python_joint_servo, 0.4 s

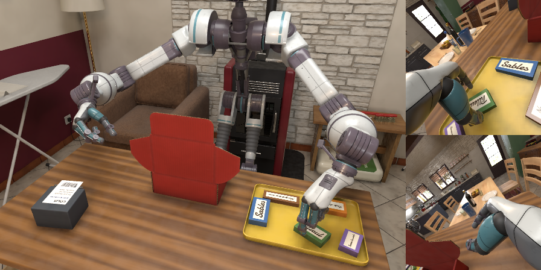R joints 64 52 -33 89 93 -38 42, 864 -289 205, 19 89 -42, 98 -21 0, 19, tips 21 30 154, 23 86 155, 9 54 93. L joints 75 36 -27 63 62 -72 -29, 911 406 55, 0 0 -100, -85 52 0, 46, tips 22 -12 153, 22 -103 154, 9 -54 93. Torso joints 483. Base. Camera 1627 307 699, -84 -27 -48, -30 95 -1
right.servo_j([1.112, 0.912, -0.570, 1.545, 1.615, -0.655, 0.734])
right.gripper.move(0.019)
right.move_thumb(0.021, 0.030, 0.154)
right.move_index(0.023, 0.086, 0.155)
right.move_middle(0.009, 0.054, 0.093)
left.servo_j([1.301, 0.635, -0.469, 1.094, 1.087, -1.259, -0.508])
left.gripper.move(0.046)
left.move_thumb(0.022, -0.012, 0.153)
left.move_index(0.022, -0.103, 0.154)
left.move_middle(0.009, -0.054, 0.093)
torso.move(0.483)
base.move(0.000, 0.000, 0.000)

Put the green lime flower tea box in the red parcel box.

right.gripper.move(0.020)
left.servo_j([1.288, 0.637, -0.465, 1.090, 1.084, -1.244, -0.509])
left.gripper.move(0.047)
left.move_middle(0.008, -0.054, 0.094)
